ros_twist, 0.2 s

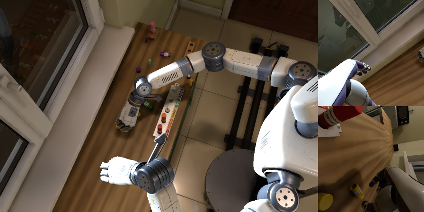R 696 50 810, 54 18 -82, -32 95 0, 22, tips 15 21 124, 15 73 126, 6 43 74, -10 40 66, -22 39 60. L 539 307 1171, 0 0 -100, -100 0 0, 96, tips 15 12 123, 21 -106 124, 4 -106 125, -13 -107 122, -28 -104 102. Base. Camera 380 467 2144, 13 -38 -92, -94 -33 1

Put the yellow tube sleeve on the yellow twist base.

right_twist: {linear: {x: 0.000, y: 0.000, z: -0.020}, angular: {x: 0.00, y: 0.00, z: 0.00}}
right_gripper: {position: 0.022}
right_thumb: {thumb_x: 0.000, thumb_y: 0.000, thumb_z: 0.000}
right_index: {index_x: 0.000, index_y: 0.000, index_z: 0.000}
right_middle: {middle_x: 0.000, middle_y: 0.000, middle_z: 0.000}
right_ring: {ring_x: 0.000, ring_y: 0.000, ring_z: 0.000}
right_little: {little_x: 0.000, little_y: 0.000, little_z: 0.000}
left_twist: {linear: {x: 0.000, y: 0.000, z: 0.000}, angular: {x: 0.00, y: 0.00, z: 0.00}}
left_gripper: {position: 0.096}
left_thumb: {thumb_x: 0.000, thumb_y: 0.000, thumb_z: 0.000}
left_index: {index_x: 0.000, index_y: 0.000, index_z: 0.000}
left_middle: {middle_x: 0.000, middle_y: 0.000, middle_z: 0.000}
left_ring: {ring_x: 0.000, ring_y: 0.000, ring_z: 0.000}
left_little: {little_x: 0.000, little_y: 0.000, little_z: 0.000}
cmd_vel: {linear: {x: 0.000, y: 0.000}, angular: {z: 0.00}}
